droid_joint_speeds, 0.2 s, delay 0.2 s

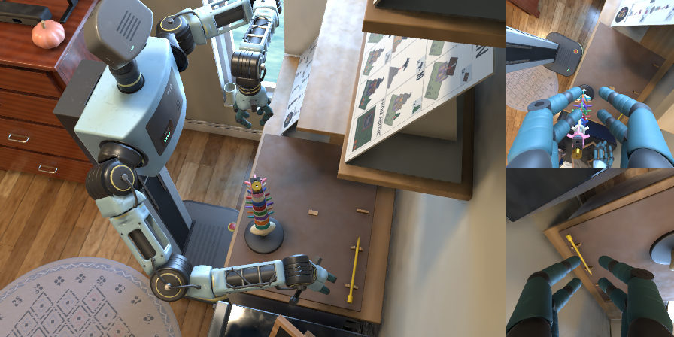R joints 39 36 -38 76 58 -75 -140, 581 -245 964, 24 26 -94, -92 38 -13, 24, tips 18 -20 131, 19 20 131, -19 20 131, -19 -20 131. L joints 93 43 -77 131 101 -100 -66, 323 103 1195, 0 0 -100, 91 42 0, 22, tips 19 19 131, 19 -18 131, -19 -19 131, -19 19 131. Torso joints 853. Base. Camera 589 -631 2257, -19 47 -87, 97 24 -8

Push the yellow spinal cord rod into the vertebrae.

[0.36, -0.27, -0.27, -0.48, -0.37, 0.19, -0.36, 0.79, 0.000, 0.000, 0.000, 0.000, 0.000, 0.000, 0.000, 0.000, 0.000, 0.000, 0.000, 0.000, 0.00, 0.00, 0.00, 0.01, 0.00, 0.00, 0.01, 0.80, 0.000, 0.000, 0.000, 0.000, 0.000, 0.000, 0.000, 0.000, 0.000, 0.000, 0.000, 0.000, 0.000, 0.000, 0.000, 0.00]
